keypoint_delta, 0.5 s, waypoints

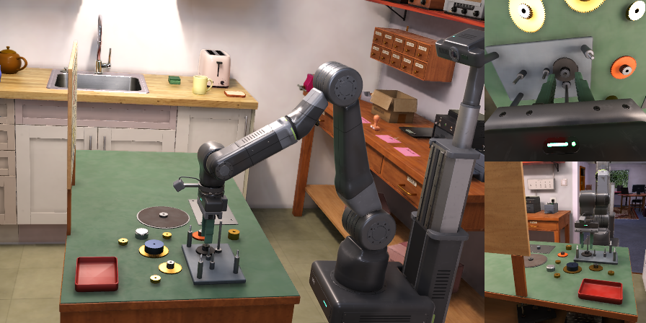R -23 731 1514, 0 100 0, -25 0 97, 32. Base. Camera 798, 3 32 95, 99 -10 0

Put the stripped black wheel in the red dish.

R500529499501499501501499501 B500500500
